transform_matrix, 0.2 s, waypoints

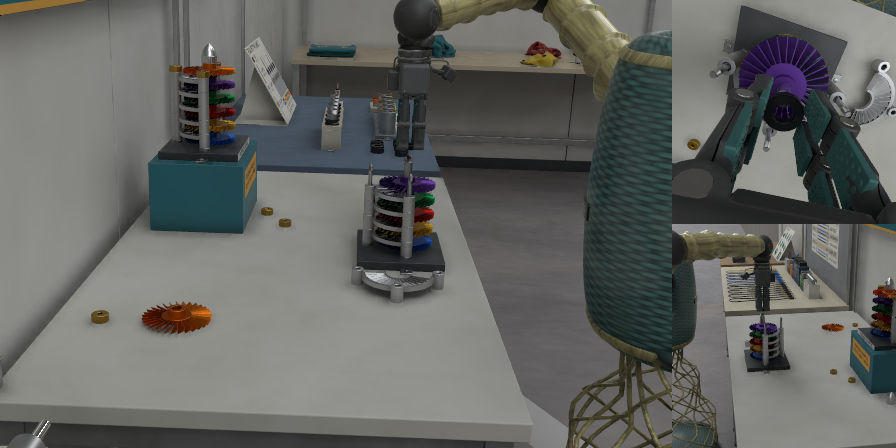R 517 -253 241, 0 -1 -100, -16 99 -1, 31. Base. Camera 365 1388 579, 17 -94 -30, -98 -19 3
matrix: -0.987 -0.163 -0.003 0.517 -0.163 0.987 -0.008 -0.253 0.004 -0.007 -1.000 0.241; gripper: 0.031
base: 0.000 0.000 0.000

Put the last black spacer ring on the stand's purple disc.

matrix: -0.987 -0.163 -0.003 0.517 -0.163 0.987 -0.008 -0.253 0.004 -0.007 -1.000 0.236; gripper: 0.021
